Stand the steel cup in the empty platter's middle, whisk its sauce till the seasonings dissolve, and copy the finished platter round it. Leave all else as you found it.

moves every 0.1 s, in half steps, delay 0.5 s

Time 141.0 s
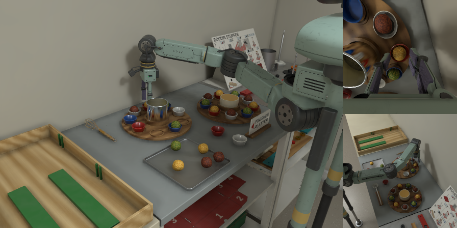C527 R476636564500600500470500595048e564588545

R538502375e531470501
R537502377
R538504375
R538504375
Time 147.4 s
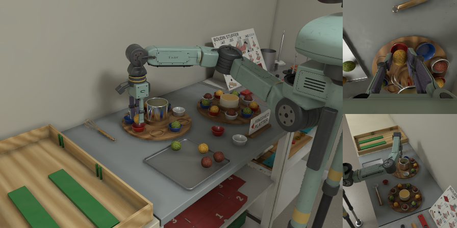C527 R470637516500600500446500584036e557585540

hold
R500496502
R500466502
R502432499500500500503
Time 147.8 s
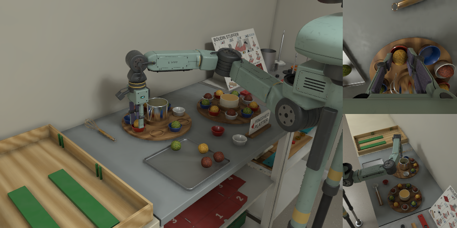C527 R470642516500600500446500584036e557587541

R514410487
R531410475
R554440456
R577472439
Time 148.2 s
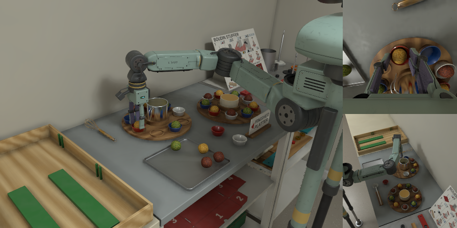C527 R470642516500600500446500584047e557587541

R587504431
R587520431e544504521
R583530434e536512519
R580532438
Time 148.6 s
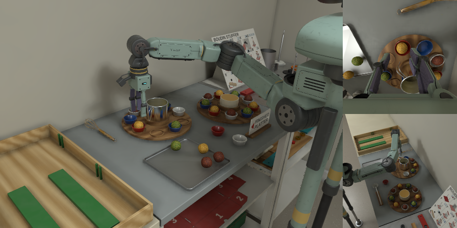C527 R472628514500600500446500584050e558579539

R571534446
R559532455
R536524470
R516512485
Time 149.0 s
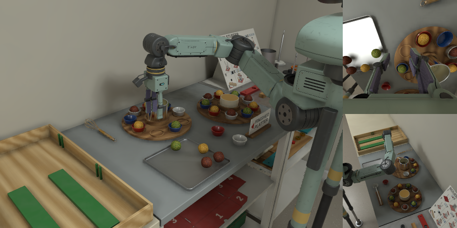C527 R490624500499600501446499584050e568576543

R505506495
hold
hold
hold
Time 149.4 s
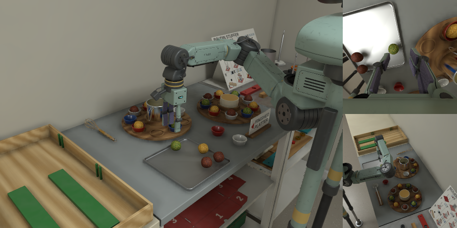C527 R505630489500600501446499584050e574577546

R499522496
R500544492
R501554494
R501548496
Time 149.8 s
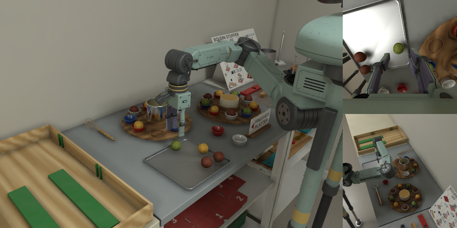C527 R507632487500600500446500584050e574578546

R500540498
R500532500
R500522500
R500512500500500500484
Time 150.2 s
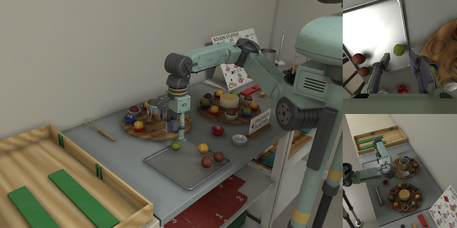C527 R507636486500600500446500584050e574580547

R500506498
hold
R500500500
hold
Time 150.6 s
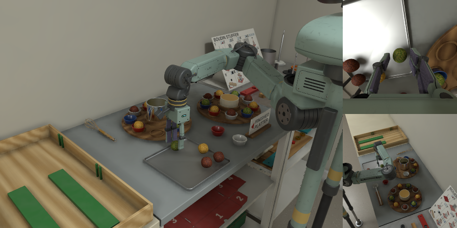C527 R507645485500600500446500584050e573583547

hold
R500496500
R500476502
R494452507500498500500
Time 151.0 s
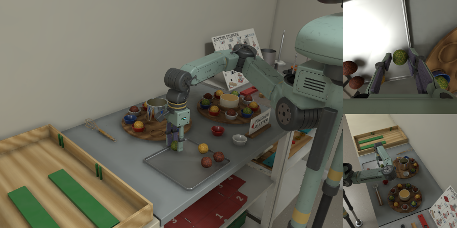C527 R507647485500600500446500584038e573584548

R475434525500496500500
R456430543500494500500
R439430561500490500500
R428436573500488500500
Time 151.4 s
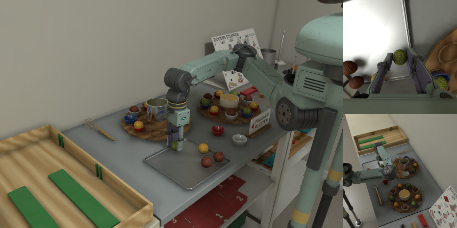C527 R507647485500600500446500584035e573584548

R420442579500488500500
R417448582500488500500
R417460582502486500500
R417478582501486502500
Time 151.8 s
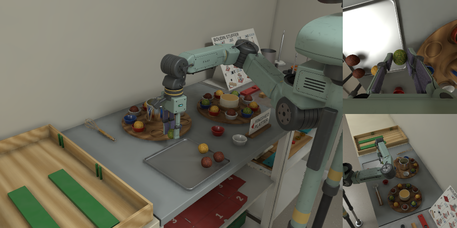C527 R502635490500600500444500583035e573579546

R418504580501488502500
R425528576502488500500
R437544562502490500500
R448550551503492503500
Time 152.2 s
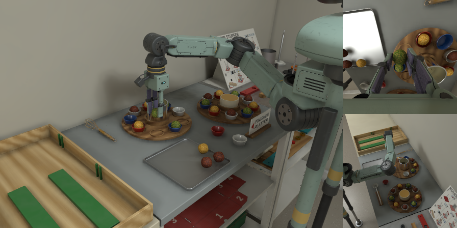C527 R486622506501600499437501578035e567577543

R461552540503494503500
R469548531501494502500
R481534518
R492520508
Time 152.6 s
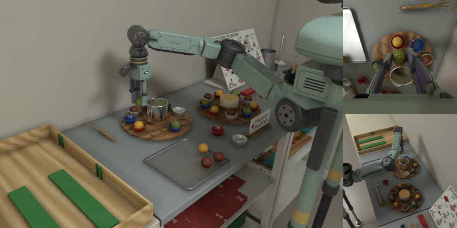C527 R470621523501600499430502571035e556579538

hold
R500502500
hold
hold
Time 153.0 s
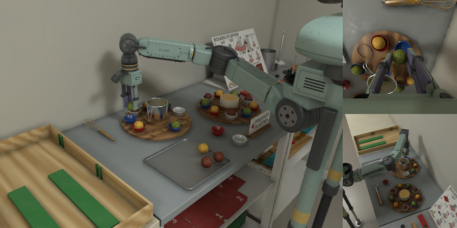C527 R461631531501600499426501568035e550584535

hold
R499520498502500500500
R499538496
R499542496
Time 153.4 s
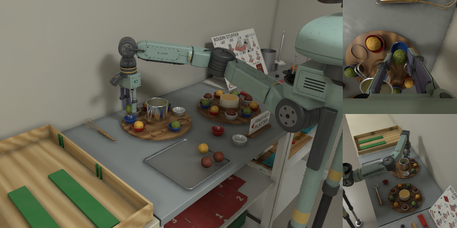C527 R460634533500600499426501567035e549585535

R500530498
R500516498
R500508500500502500512
hold
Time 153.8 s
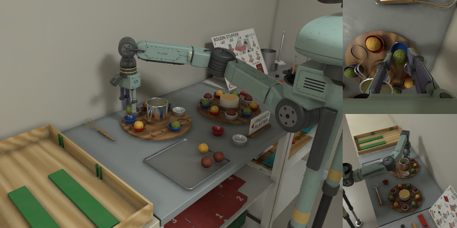C527 R460635532500600500426500567035e549586536

R500502500
hold
R500496500
R500474500
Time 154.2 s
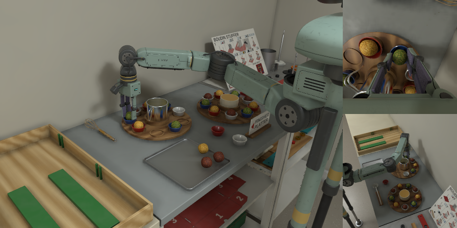C527 R460642532500600500426500567035e550589536

R500446500
R500426498
R500420498
R500426500
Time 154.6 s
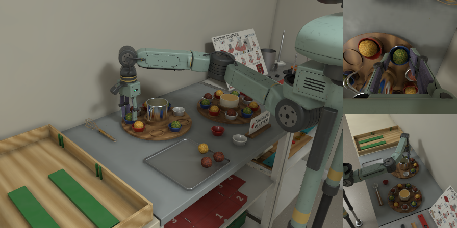C527 R460642532500600500427500568047e550589536

R500434500
R500444500
R500454500
R500474500
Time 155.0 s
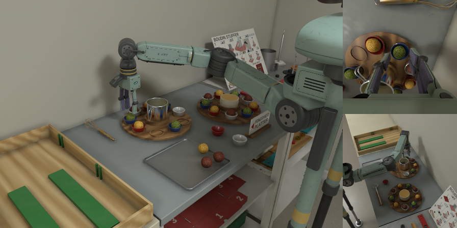C527 R460635532500600500427500568047e549585535

hold
R498500500
hold
B499500500
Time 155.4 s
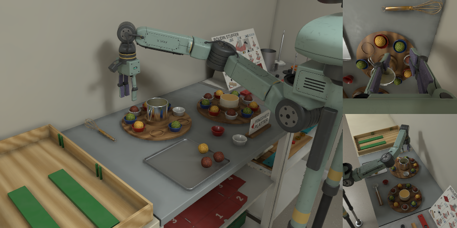C527 R460618531500600500427500568047e548578532

B491500500
B476500499
B460501499
B449501499
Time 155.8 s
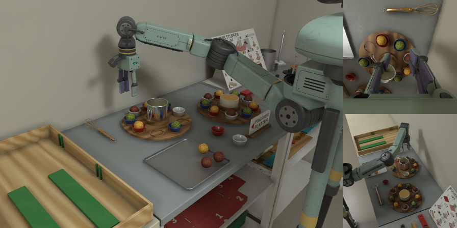C527 R460615531500600500427500568047e547576531

B445500499
B447500499
B456500499
B471500499
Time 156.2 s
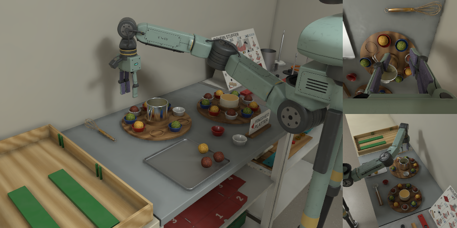C527 R462616529500600500427500568047e550576528

B488500499
hold
hold
hold
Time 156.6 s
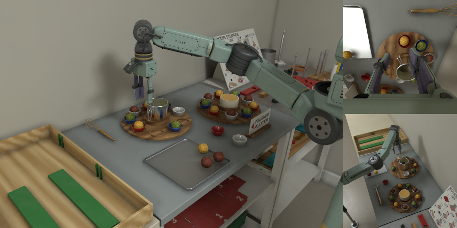C527 R478615514500600500427500568047e566576512

hold
hold
hold
hold
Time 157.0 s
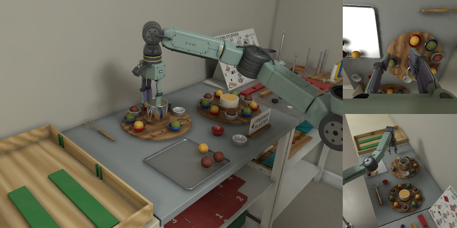C527 R484615508500600500427499568047e572576507

R532508504500496500500
R565518510500492500523
R597526516500490500500
R612530516498488500500
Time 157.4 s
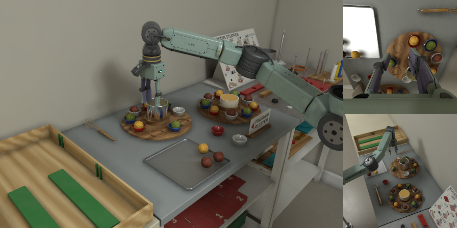C527 R484615509500600500427500568047e572576507

R624534517498486500500
R627534520499486498500
R625534519499486498500
R620534516499486498500
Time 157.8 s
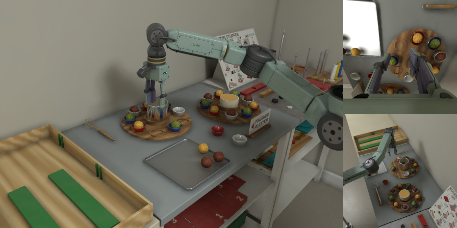C527 R488616509500600501426499567047e578577513

R612530516499486498500
R604528514499488498500
R590528512499490498500
R574526510499492498500
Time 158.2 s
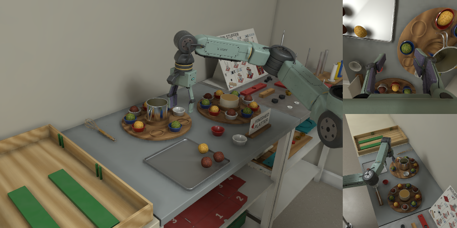C527 R515623513499600501419499559070e604580525

R548518508499494498500
R522512503
hold
R500502500
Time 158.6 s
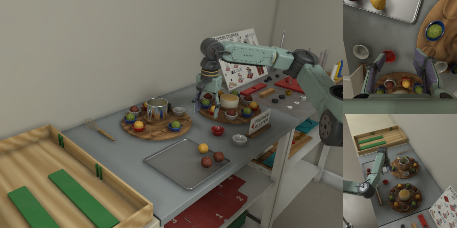C527 R536629516499600501414499552070e627584529

hold
hold
hold
hold
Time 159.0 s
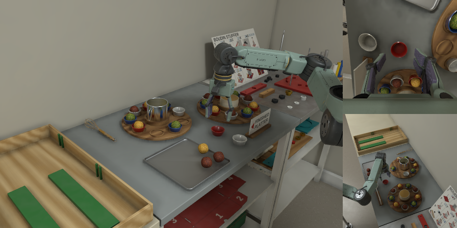C527 R549634518500600500412500547070e638588529

R500500502
hold
hold
hold
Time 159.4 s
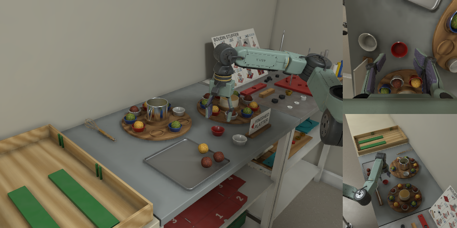C527 R549634518500600500412500547070e638588529

R502524500
R502544500
R502552500
R500546500
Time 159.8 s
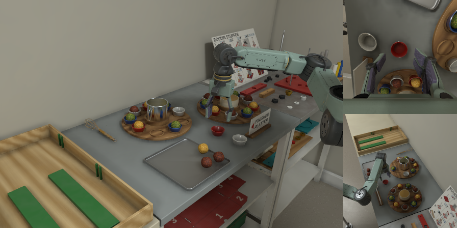C527 R549634518500600500412500547070e638588529

R500542500
R500534500
R500522500
R500512500
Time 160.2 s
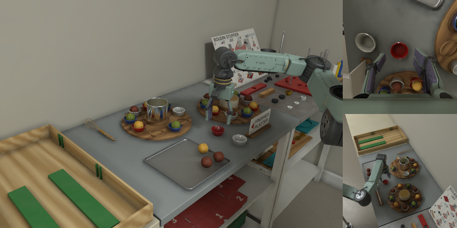C527 R550639518500600500412500547070e638590529

hold
hold
R500500500500500500482
hold
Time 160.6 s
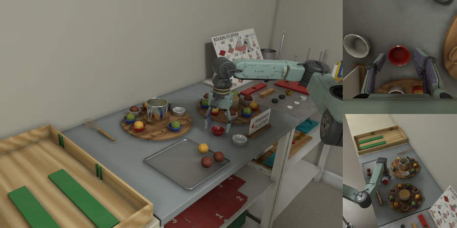C527 R550648518500600500412500547070e639594530

hold
hold
hold
hold
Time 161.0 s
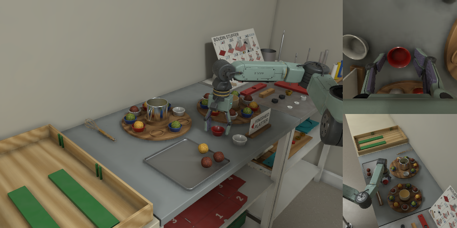C527 R550649518500600500412500547070e639595530

R500496500
R498476501
R488454505500498500500
R460448519500490500500
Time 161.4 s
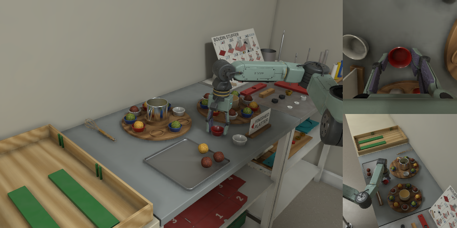C527 R550649518500600500412500547054e639595530

R432454534500484500500
R413472542500482500500
R406484545500480500500
R411492544502480500500
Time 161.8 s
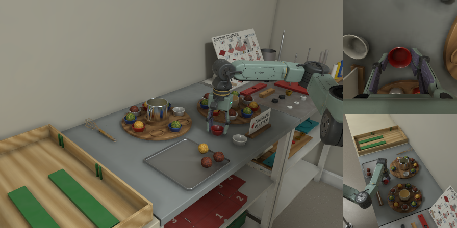C527 R550649518500600500412500547054e639594530

R416496541501482502500
R430502534501484502500
R443506529502488500500
R464508520502492500500
